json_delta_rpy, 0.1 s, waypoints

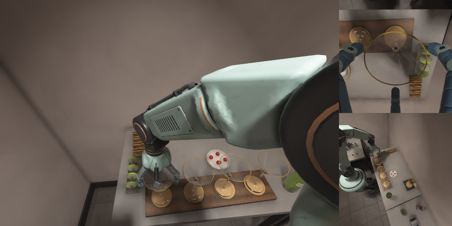R 326 222 225, 0 -2 -100, 50 87 -1, 118, tips 0 -67 147, 58 34 147, -58 33 146. Base. Camera 53 204 751, 75 -6 -66, -8 -100 0

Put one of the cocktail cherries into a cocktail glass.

{"arm": {"position": {"x": 10.9, "y": -8.0, "z": 24.4}, "rotation": {"roll": 0.0, "pitch": -0.1, "yaw": -0.1}, "grip": 0.69, "thumb": {"thumb_x": 0.0, "thumb_y": 8.2, "thumb_z": -0.1}, "index": {"index_x": -9.7, "index_y": -6.2, "index_z": 0.0}, "middle": {"middle_x": 11.1, "middle_y": -6.1, "middle_z": 0.0}}, "base": {"forward": -0.1, "left": -0.1, "turn_left": 0.0}}
